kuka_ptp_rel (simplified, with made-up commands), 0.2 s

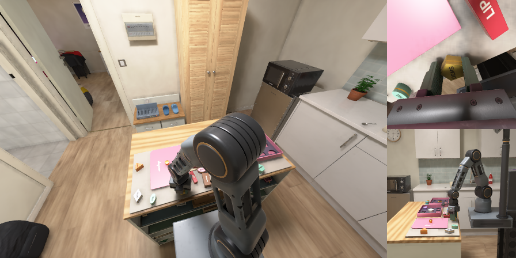R joints -28 13 141 0 26 49, 311 134 930, -1 0 -100, -36 -93 0, 37. Torso joints 546. Base. Camera 22 147 1581, 73 -18 -66, -24 -97 0

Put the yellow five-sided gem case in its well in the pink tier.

PTP_REL {A1 1.50, A2 -4.05, A3 0.10, A4 0.02, A5 3.97, A6 -1.52}
GRIP(27.1)
